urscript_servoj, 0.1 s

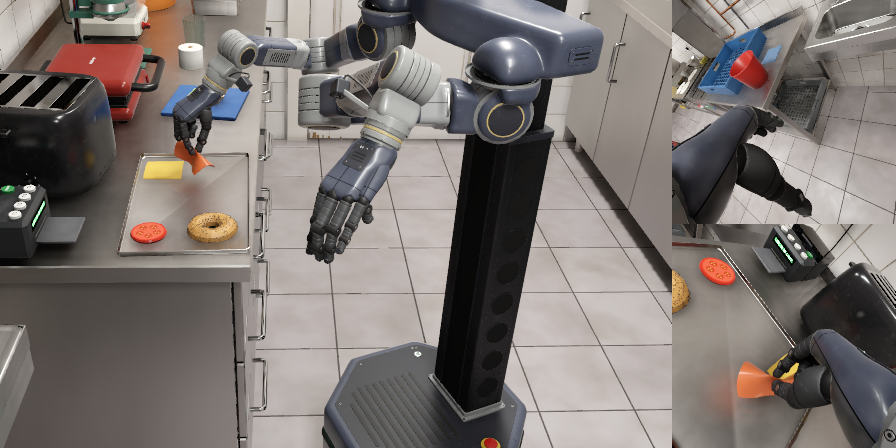R joints 77 63 -80 108 53 -71 21, 488 -316 76, 1 0 -100, 100 7 1, 0, tips 17 40 124, 22 56 126, 6 44 74, -10 40 66, -21 39 59. L joints -20 92 59 104 -68 -98 -51, 461 388 263, 0 0 -100, -90 -43 0, 96, tips 15 12 123, 21 -106 124, 4 -106 125, -13 -107 122, -28 -104 102. Torso joints 562. Base. Camera 878 1238 861, -37 -77 -53, -91 41 4
servoj([1.3428, 1.1054, -1.3930, 1.8805, 0.9280, -1.2472, 0.3679]) # right
rq_move(255) # right
set_thumb([0.017, 0.040, 0.124]) # right
set_index([0.022, 0.056, 0.126]) # right
set_middle([0.006, 0.044, 0.074]) # right
set_ring([-0.010, 0.040, 0.066]) # right
set_little([-0.021, 0.039, 0.059]) # right
servoj([-0.3525, 1.6080, 1.0336, 1.8180, -1.1863, -1.7147, -0.8924]) # left
rq_move(0) # left
set_thumb([0.015, 0.012, 0.123]) # left
set_index([0.021, -0.106, 0.124]) # left
set_middle([0.004, -0.106, 0.125]) # left
set_ring([-0.013, -0.107, 0.122]) # left
set_little([-0.028, -0.104, 0.102]) # left
set_torso([0.562])
set_base([0.000, 0.000, 0.0000])

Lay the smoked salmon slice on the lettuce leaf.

servoj([1.3371, 1.1240, -1.3744, 1.8773, 0.9495, -1.2682, 0.3768]) # right
set_thumb([0.018, 0.043, 0.123]) # right
set_index([0.021, 0.055, 0.125]) # right
set_middle([0.006, 0.043, 0.074]) # right
set_ring([-0.010, 0.040, 0.067]) # right
servoj([-0.3516, 1.6101, 1.0316, 1.8155, -1.1882, -1.7162, -0.8914]) # left
set_torso([0.561])
set_base([0.000, 0.000, -0.0001])
